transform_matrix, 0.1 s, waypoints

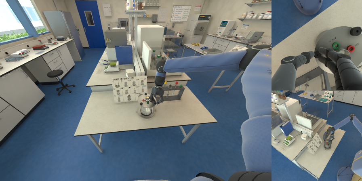R 701 -270 1003, 0 0 -100, 61 79 0, 12, tips 0 -19 176, 15 15 177, -15 16 177. Base. Camera 142 -18 1640, 76 -9 -65, -12 -99 0
matrix: -0.795 0.607 -0.003 0.701 0.607 0.795 -0.004 -0.270 0.000 -0.005 -1.000 1.003; gripper: 0.012; thumb: 0.000 -0.019 0.176; index: 0.015 0.015 0.177; middle: -0.015 0.016 0.177
base: 0.000 0.000 0.000

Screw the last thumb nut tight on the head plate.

matrix: -0.622 0.783 -0.005 0.702 0.783 0.622 -0.002 -0.269 0.001 -0.005 -1.000 1.003; gripper: 0.000; thumb: 0.000 -0.009 0.172; index: 0.015 0.009 0.175; middle: -0.015 0.011 0.175
